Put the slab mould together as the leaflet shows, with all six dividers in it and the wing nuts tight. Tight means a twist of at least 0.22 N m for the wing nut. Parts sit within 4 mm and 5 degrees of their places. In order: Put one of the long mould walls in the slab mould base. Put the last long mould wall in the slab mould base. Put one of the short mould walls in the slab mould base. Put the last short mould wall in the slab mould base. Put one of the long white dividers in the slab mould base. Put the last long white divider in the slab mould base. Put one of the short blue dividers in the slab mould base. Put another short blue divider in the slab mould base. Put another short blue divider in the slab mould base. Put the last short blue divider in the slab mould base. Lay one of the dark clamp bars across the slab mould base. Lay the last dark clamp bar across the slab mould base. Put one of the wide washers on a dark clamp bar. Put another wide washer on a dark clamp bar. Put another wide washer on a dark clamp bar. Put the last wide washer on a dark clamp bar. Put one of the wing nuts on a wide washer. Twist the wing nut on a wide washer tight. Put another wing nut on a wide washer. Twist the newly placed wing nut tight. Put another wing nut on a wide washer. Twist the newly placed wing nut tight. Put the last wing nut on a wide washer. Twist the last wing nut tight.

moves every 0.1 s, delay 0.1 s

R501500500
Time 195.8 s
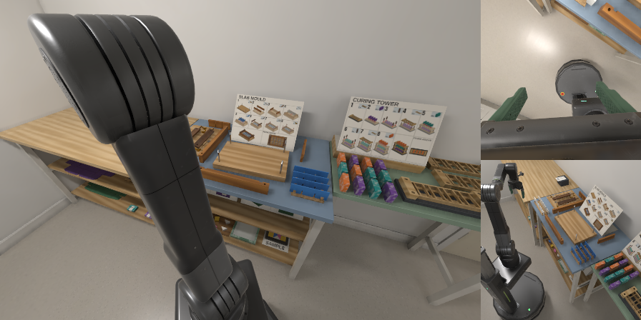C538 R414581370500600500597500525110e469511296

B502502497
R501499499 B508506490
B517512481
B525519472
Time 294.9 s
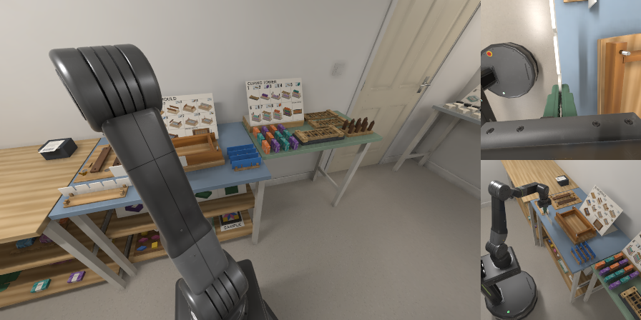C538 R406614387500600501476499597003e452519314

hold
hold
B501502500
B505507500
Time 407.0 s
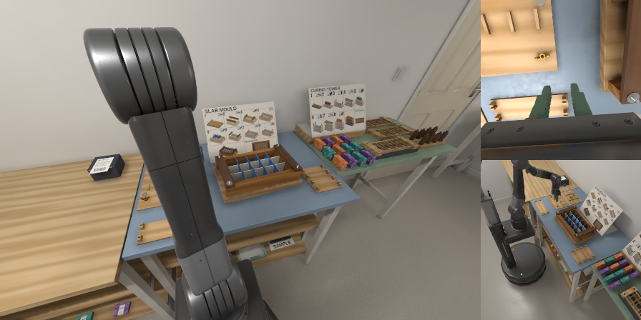C538 R445627381501600500597499525030e468514309

R446501502
R446501502
R446500502
R446502502
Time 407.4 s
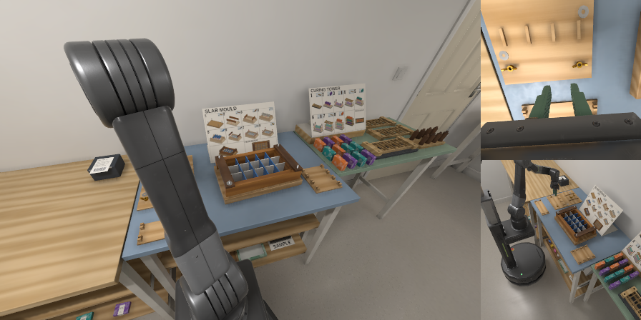C538 R418627383501600500597499525030e455518315

R447506502
R449513502
R451519502
R460527502
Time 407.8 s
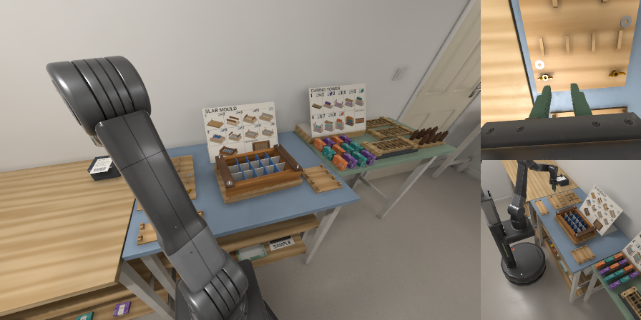C538 R398631384501600500597499525030e445523319

R472534501
R485532500
R495523500
R500512500
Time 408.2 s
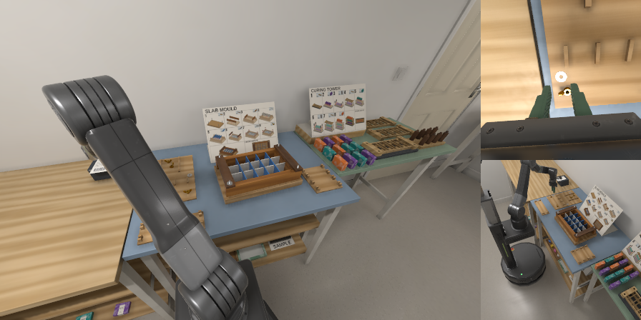C538 R387645385501600500597499526030e433531325

R501504499
hold
hold
R502499500
hold
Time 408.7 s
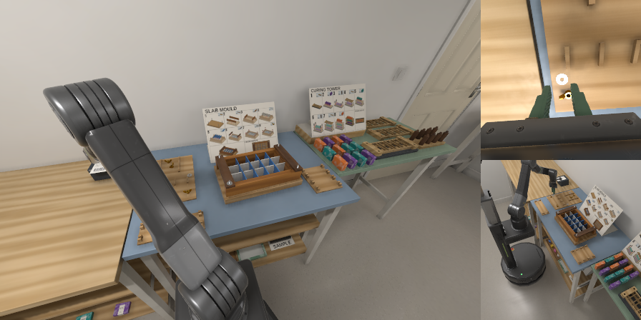C538 R386647385500600500597500525030e431532326

hold
R503499499
hold
hold
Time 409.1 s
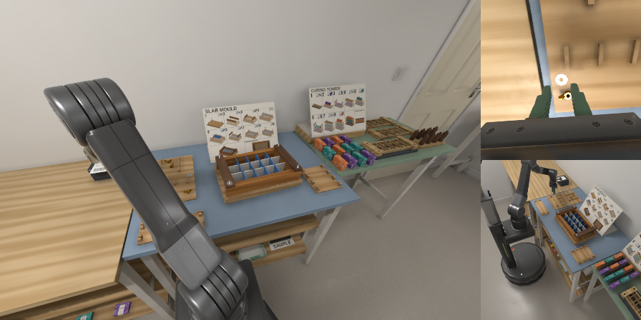C538 R387647385500600500597500526030e432532326

hold
R502505500
R502511500
R501516500
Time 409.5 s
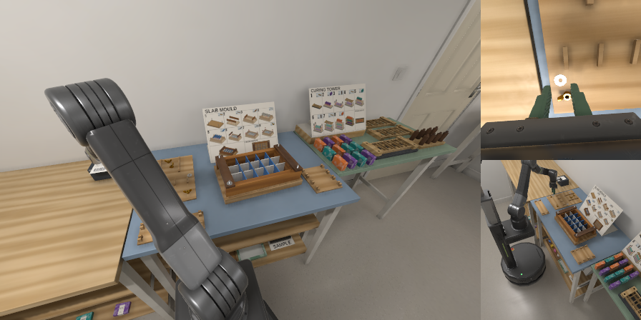C538 R387649385500600500597500525030e431533326

R501518500
R501515499
R501510499
R501506499
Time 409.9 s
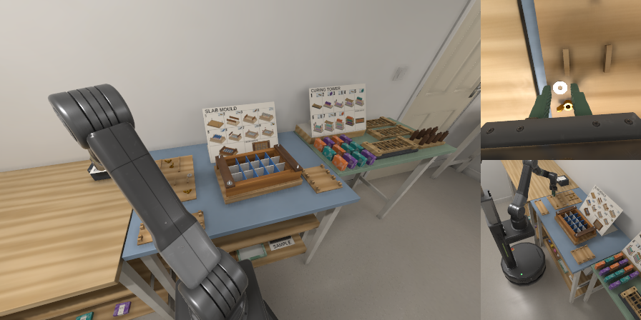C538 R387657385500600500597500525030e428536329

R502505499
hold
R501500500
hold
hold
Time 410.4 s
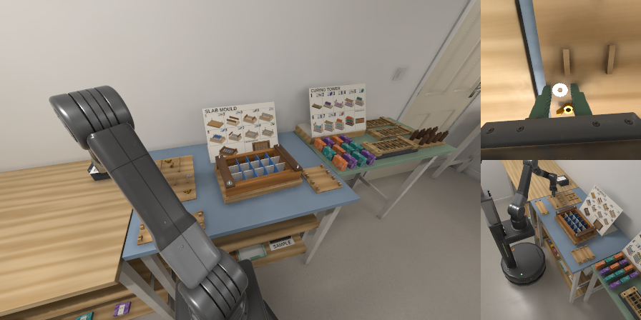C538 R387658385500600500597500526030e427537330

R501500500500500500497
hold
R501500500501500500496
hold
R501500499500500500497
hold
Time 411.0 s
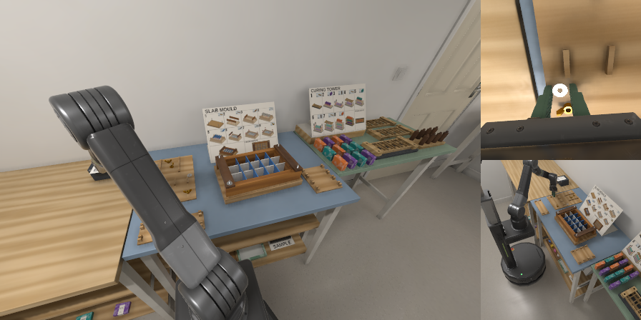C538 R387658385500600500597500526026e427537330

R501500499500500500497
hold
hold
hold
R501493499500500500497
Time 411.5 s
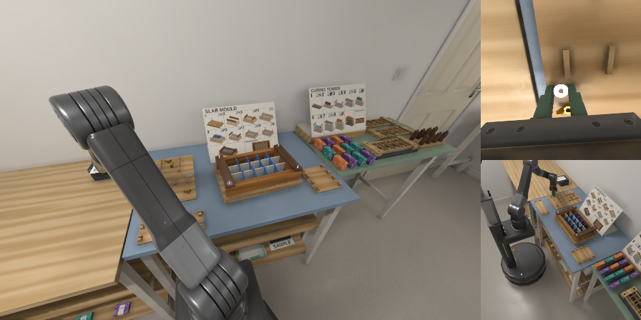C538 R387658385500600500597500526022e427537330

R502485499
R503477499
R504471499
R507468499
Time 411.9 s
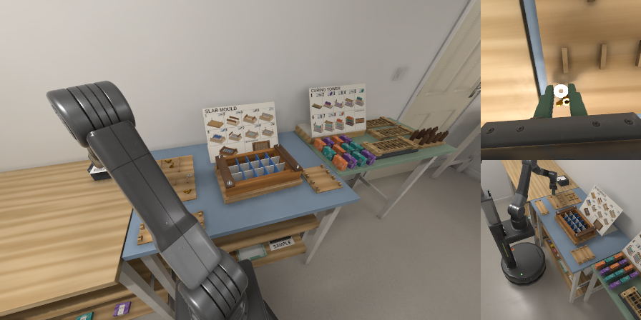C538 R388651385500600500597500526022e430534328

R510468499
R514469498
R518471497
R523474497
